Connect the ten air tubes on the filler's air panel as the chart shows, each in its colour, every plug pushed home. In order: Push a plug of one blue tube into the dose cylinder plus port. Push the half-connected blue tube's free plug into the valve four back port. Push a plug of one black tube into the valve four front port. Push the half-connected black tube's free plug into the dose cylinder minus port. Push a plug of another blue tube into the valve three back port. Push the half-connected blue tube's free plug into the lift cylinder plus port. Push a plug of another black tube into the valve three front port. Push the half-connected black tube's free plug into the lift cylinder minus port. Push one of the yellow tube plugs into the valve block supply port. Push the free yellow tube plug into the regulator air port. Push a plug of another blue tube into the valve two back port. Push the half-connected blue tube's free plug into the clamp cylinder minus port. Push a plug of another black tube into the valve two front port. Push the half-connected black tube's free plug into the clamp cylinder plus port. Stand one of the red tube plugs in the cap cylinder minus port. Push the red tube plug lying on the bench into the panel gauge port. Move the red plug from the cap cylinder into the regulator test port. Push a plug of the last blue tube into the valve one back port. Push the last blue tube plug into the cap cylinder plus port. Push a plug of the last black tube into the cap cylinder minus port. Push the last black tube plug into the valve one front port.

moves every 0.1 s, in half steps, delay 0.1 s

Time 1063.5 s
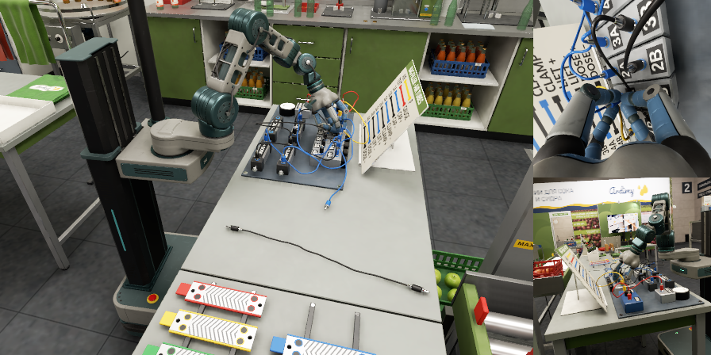C536 R565667552548582468492541591006t500485656i510500653m500509652r479500657e486574542

hold
R502504499t500517490i482500488m500482488r531500482
Rt500518489i480500486m500480486r533500480
Rt500518489i480500486m500480486
R502506499502500504500t500518489i479500486m500479486r533500479
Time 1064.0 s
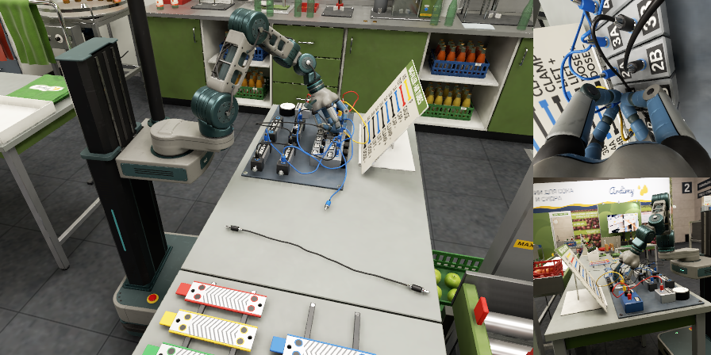C536 R565667552548582468492541591004t500486655i509500652m500509652r479500657e486574542

R502504499508500512500t500519489i479500485m500479485r534500478
R504500498514500522500t500518489
R504496498518500527500t500512493i486500491m500486491r527500485
R504494500518500527500t500501499i501500500m500501500r512500494
